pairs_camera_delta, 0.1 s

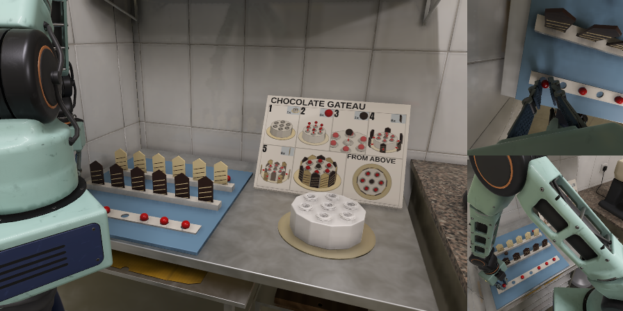R -424 96 906, -2 94 34, 98 -6 21, 19. Base. Camera 1251, 2 -94 -33

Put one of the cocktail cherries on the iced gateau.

position x=+42 y=-21 z=-11 rotation rx=-0.1 ry=+0.0 rz=+0.0 grip=-1 | base forward=+0 left=+0 turn_left=+0.0
